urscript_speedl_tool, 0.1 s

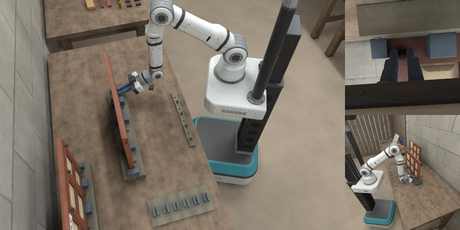R -285 1263 1026, -87 42 -24, 27 0 -96, 12. Base. Camera 1334, 0 82 57, 100 0 0

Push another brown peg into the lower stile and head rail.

speedl(in_tool([0.000, 0.000, 0.000, 0.00, 0.00, 0.00]), a=5)
rq_move(209)
set_base([0.000, 0.000, 0.00])
